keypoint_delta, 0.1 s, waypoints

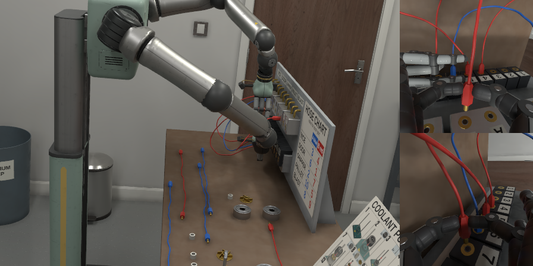R 307 736 1931, 5 48 87, -3 -88 48, 7, tips 0 -17 129, 23 78 145, 0 8 129, -23 77 145. L 293 601 1964, 2 97 26, 0 -26 97, 8, tips 0 15 127, 23 -87 141, 0 -10 130, -23 -78 145. Base. Camera 818, 3 34 94, 100 -9 0

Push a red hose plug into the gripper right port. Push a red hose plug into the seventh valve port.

R511499501498494503498507496t500519488i500500500m500475482r500501500 L515500501498502492498498507t500484487i500498499m500522487r500499500 B500500500
